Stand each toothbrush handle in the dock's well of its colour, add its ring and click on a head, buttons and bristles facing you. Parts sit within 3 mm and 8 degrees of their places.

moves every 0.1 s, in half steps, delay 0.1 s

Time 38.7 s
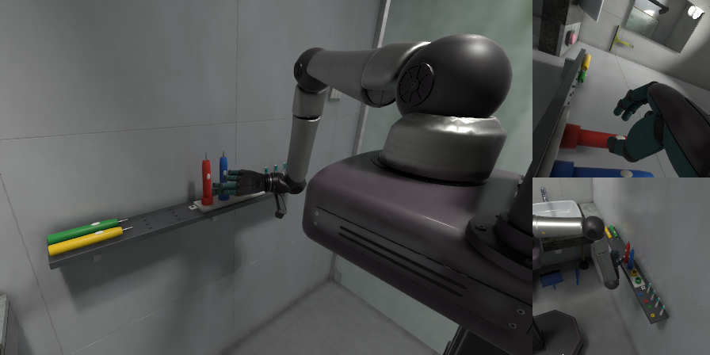C522 R467582431409518537459469414033t515523625i524571626m506571625r490541565l479540559e529494416

R446500443461528495500
R445502447461528495500
R442502448463528496500
R442502448463530496500
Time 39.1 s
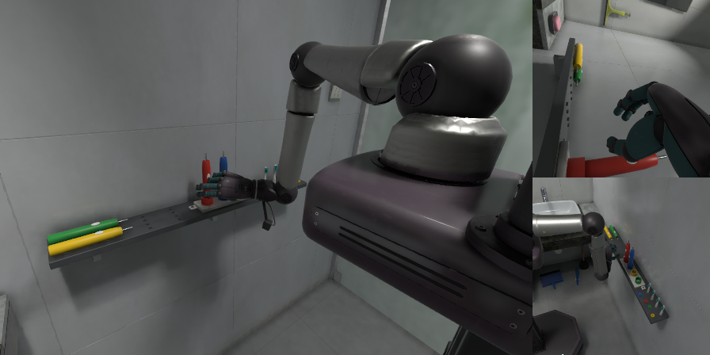C522 R458583422417530547444452432033t515523625i524571626m506571625r490540566l478539560e526491415

R441502450463530496500
R441502450463530496500
R439502451463530496500
R438500453463530496500e469504487
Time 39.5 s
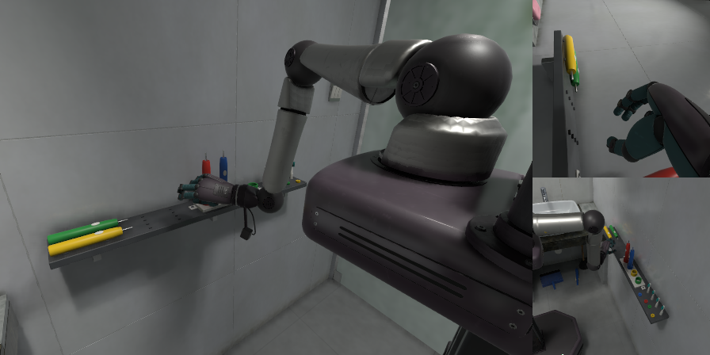C522 R447584414427543553433441455033t515523625i524571626m506571625r490540566l478539560e523491414

R438500453463528496500
R437500455463528496500
R437502455463530496500
R437502455463530496500
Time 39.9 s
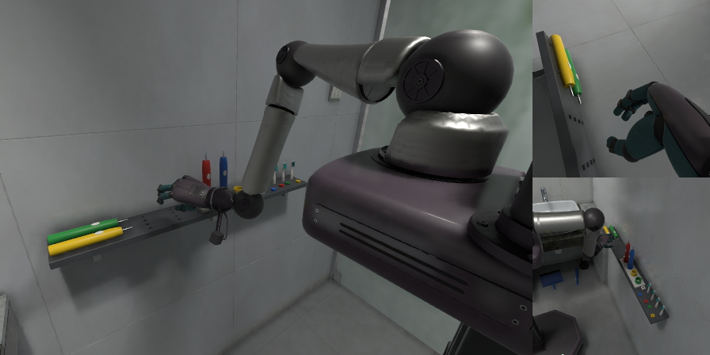C522 R436585407438557554426436482033t515523625i524571626m506571625r490540566l478539560e517491411

R437502455463530496500
R437502457465530496500
R437500457465530496500
R437500457463530496500e467520480
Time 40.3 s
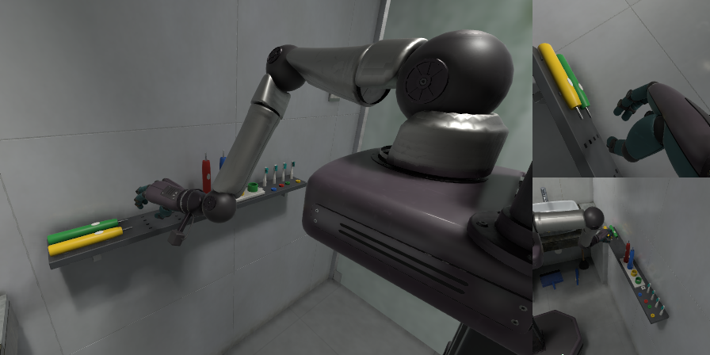C522 R425586399449570550423437510033t515523625i524571626m506571625r490540566l478539560e512494408

R439500457463530496500e469524481
R438500459463530496500
R439502457463528496500
R438498459463528496500
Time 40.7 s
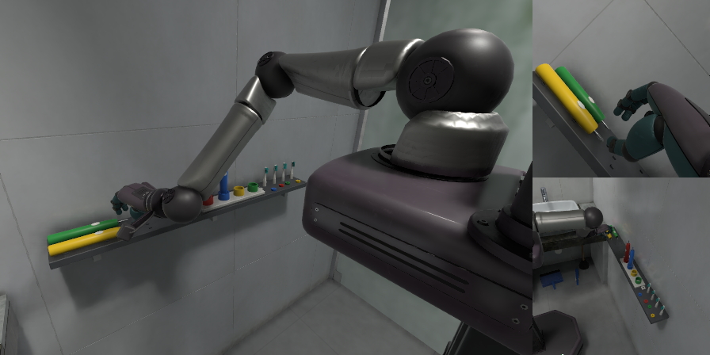C522 R414587391459581542426444537033t515523625i524571626m506571625r490540566l478539560e505498405

R439500457463530496500
R439500457463530496500
R442500461465528496500e465530467
R452498468471524498500e472526471
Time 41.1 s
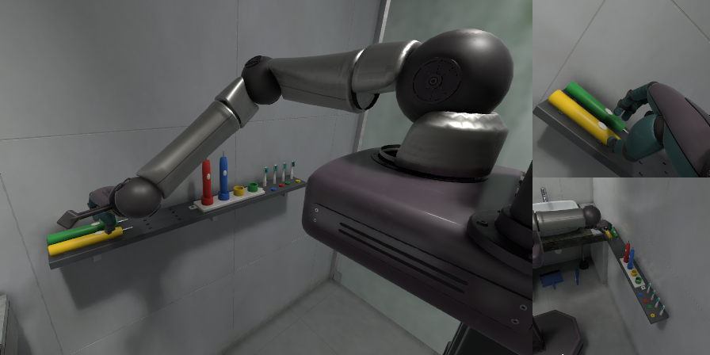C522 R403588384468590529433457561033t515523625i524571626m506571625r490540566l478539560e498501399

R466500477477518498500
R481498487
hold
hold
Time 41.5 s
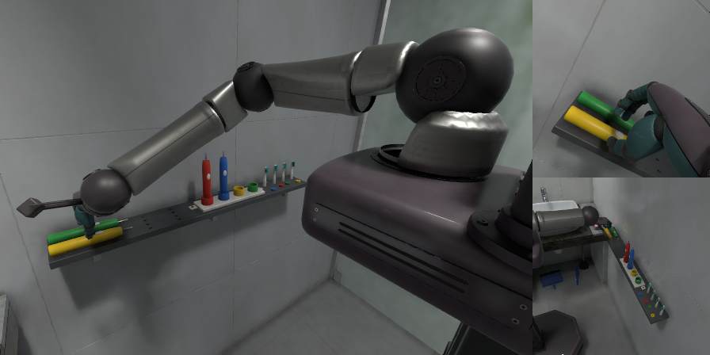C522 R397588380472594521440466572033t515523625i524571626m506571625r490540566l478539560e494505395

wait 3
R504498501
hold
hold
R500514506t500504499i500497499m500499499
R497530509t500508498i499495499m500497499r500500498l501501498
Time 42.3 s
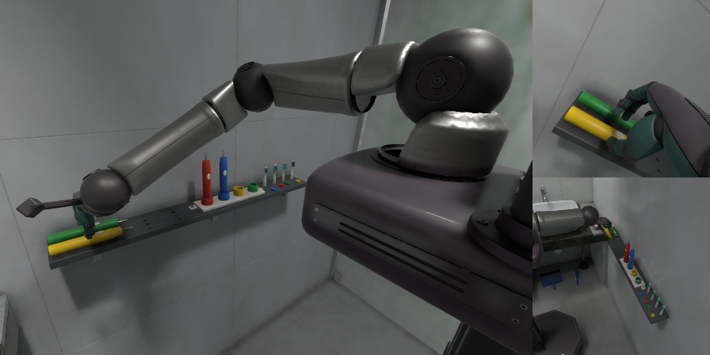C522 R397588380471594521439466572033t515523625i524571626m506571625r490540566l478539560e494505394

R493542513t500502500i500498500m500499500r500500501l501500500
R493542513t500504500i500498500m500498500r500500499l500500499
R494538511t499496501i500502500m500500501r500500501l500500501
R497530509
